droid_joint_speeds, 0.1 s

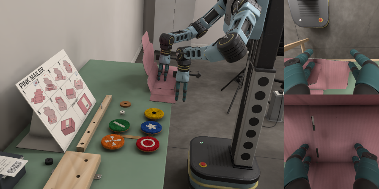R joints 37 12 -62 82 36 -90 -32, 437 -28 775, 3 0 -100, 4 100 0, 112, tips 19 -64 131, 19 64 131, -19 64 131, -19 -64 131. L joints 33 66 -72 121 53 -72 -34, 325 250 788, 0 0 -100, 2 100 0, 90, tips 19 53 131, 19 -53 131, -19 -53 131, -19 53 131. Torso joints 735. Base. Camera 358 1616 1432, 11 -89 -44, -99 -14 3

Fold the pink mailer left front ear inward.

[0.00, 0.00, 0.00, 0.00, 0.00, 0.00, 0.00, 0.13, 0.000, 0.000, 0.000, 0.000, 0.000, 0.000, 0.000, 0.000, 0.000, 0.000, 0.000, 0.000, 0.19, -0.54, 0.02, -0.44, 0.01, -0.23, -0.03, 0.20, 0.000, 0.000, 0.000, 0.000, 0.000, 0.000, 0.000, 0.000, 0.000, 0.000, 0.000, 0.000, 0.000, 0.000, 0.000, 0.00]
